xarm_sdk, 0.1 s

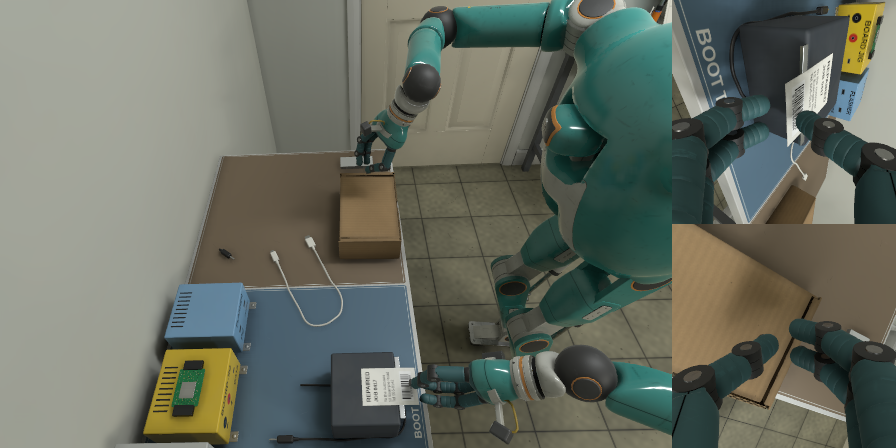R 530 -92 125, 43 -5 -90, 45 -85 27, 8, tips 0 -13 145, 12 12 147, -12 12 147. L 461 409 79, 83 -12 -55, 54 -8 84, 19, tips 0 18 145, 12 -18 146, -12 -19 146. Base. Camera 573 642 763, 4 -65 -76, -100 0 -5
right.set_servo_cartesian([530.1, -91.7, 124.9, 163.3, -20.1, 34.0])
right.set_gripper_position(52)
right.move_thumb(0.0, -12.8, 145.3)
right.move_index(11.5, 12.1, 146.8)
right.move_middle(-11.5, 12.0, 146.5)
left.set_servo_cartesian([461.1, 409.3, 79.1, 123.2, -0.1, 81.7])
left.set_gripper_position(129)
left.move_thumb(0.0, 17.7, 144.8)
left.move_index(11.5, -18.4, 146.0)
left.move_middle(-11.5, -18.8, 146.0)
base.move(0.0, 0.0, 0.0)

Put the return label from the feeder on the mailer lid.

right.set_servo_cartesian([530.0, -91.8, 124.1, 163.3, -20.0, 34.0])
right.set_gripper_position(55)
right.move_thumb(0.0, -13.5, 145.6)
right.move_index(11.5, 11.5, 147.2)
right.move_middle(-11.5, 12.2, 146.8)
left.set_servo_cartesian([473.3, 407.5, 77.6, 123.2, -0.1, 81.4])
left.set_gripper_position(100)
left.move_thumb(0.0, 16.1, 144.8)
left.move_index(11.5, -17.3, 146.1)
left.move_middle(-11.5, -17.6, 146.1)
base.move(0.1, 0.0, 0.0)
